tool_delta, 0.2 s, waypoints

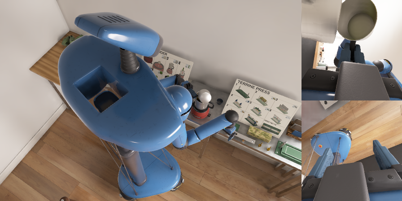R 386 1376 602, 0 100 0, 67 0 -74, 94. L 221 1310 851, 48 -26 -84, -4 -96 27, 11. Base. Camera 1549, -5 85 53, 100 6 0

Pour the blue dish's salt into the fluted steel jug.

L498500503512499507489
